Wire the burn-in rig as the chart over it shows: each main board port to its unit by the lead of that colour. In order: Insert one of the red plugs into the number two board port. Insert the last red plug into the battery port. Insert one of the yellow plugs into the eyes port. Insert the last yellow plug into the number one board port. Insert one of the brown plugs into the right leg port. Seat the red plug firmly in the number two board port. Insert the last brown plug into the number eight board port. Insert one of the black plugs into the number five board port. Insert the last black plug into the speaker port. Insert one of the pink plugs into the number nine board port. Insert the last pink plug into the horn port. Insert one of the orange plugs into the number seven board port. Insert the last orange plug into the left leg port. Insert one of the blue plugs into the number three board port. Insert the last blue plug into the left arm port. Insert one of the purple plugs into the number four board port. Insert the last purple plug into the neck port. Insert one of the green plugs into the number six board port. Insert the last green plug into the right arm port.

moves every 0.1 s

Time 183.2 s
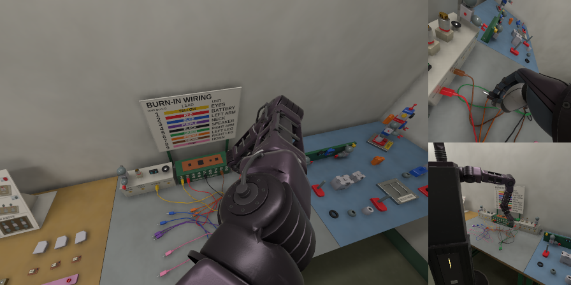C546 R538672354490599511599511496007t512531604i520550606m505550605r491535547l482535543e543567336 E440546

hold
hold
hold
hold
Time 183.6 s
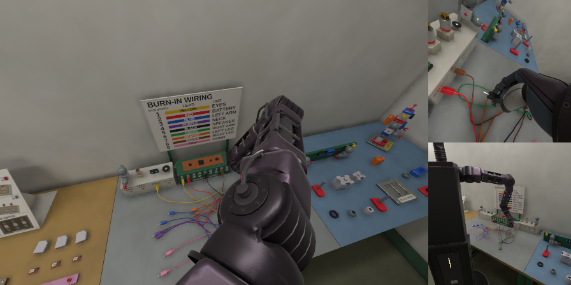C546 R539672354490599511599510496007t512531604i520550606m505550605r491535547l482535543e544567336 E440546

hold
Rt503511497i498492497r500501500
R497499498500500501500
R484499494499499504500
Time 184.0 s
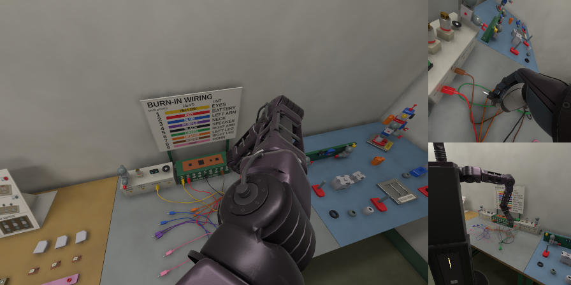C546 R538672353489599511599511496007t512531605i520549605m505550604r491536547l482535543e544567336 E440546

R468499488498499508500
R451500482497498512500
R441500479497497515500
R437500478496497517500
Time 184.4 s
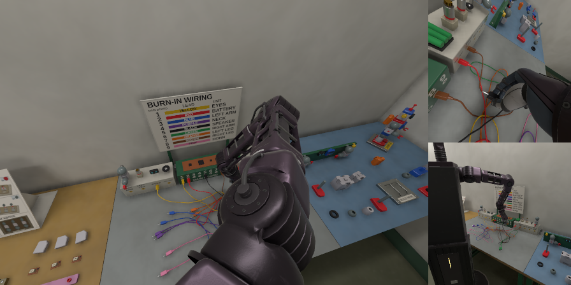C546 R518672347473596507596527498007t512530605i520549605m505550604r491536547l482535543e542567337 E440546

R436500477496497517500
R437500477496496517500t503513495i499491497m500495498
R437501477496496517500t502512496i499492497m500496498
R436501477496496517500
